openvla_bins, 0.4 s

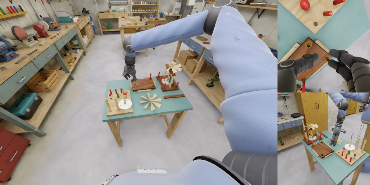R -79 -130 897, -8 40 91, -77 -61 20, 25, tips 0 -24 177, 15 23 178, -15 22 178. Base. Camera 698, 0 -70 -71

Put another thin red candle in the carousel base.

74 168 113 126 124 121 41 128 128 128 128 128 128 128 128 128 128 128 128
